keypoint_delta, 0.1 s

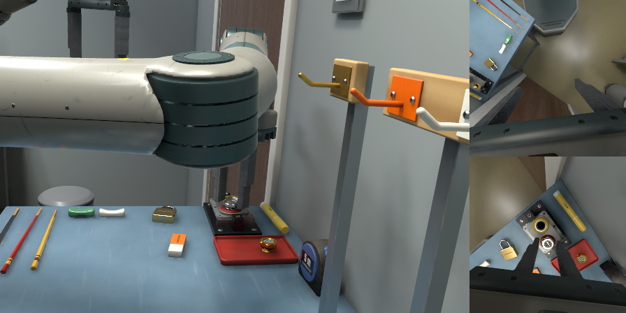R 17 284 770, 0 100 0, 83 0 -56, 40. L -288 92 992, 0 100 0, -84 0 55, 128. Camera 340, 2 26 97, 100 -8 0

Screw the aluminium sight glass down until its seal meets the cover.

R501500499488501467509501537 L500500500500500500500500500
